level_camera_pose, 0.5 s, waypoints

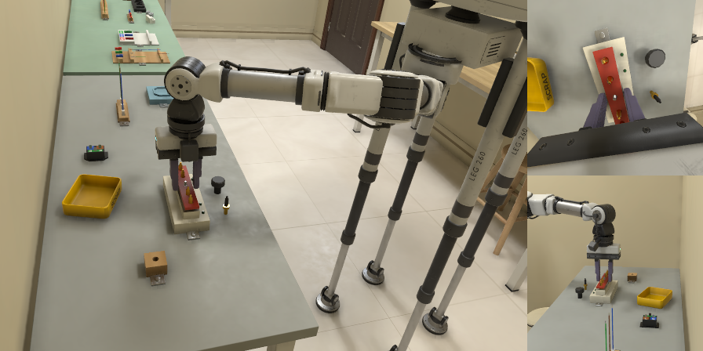R -101 527 762, 1 100 0, 95 -1 31, 31. Camera 590, 6 54 84, 99 -11 0
R475632441501600500595499531031

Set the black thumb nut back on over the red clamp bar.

R475628441501600500595499531042
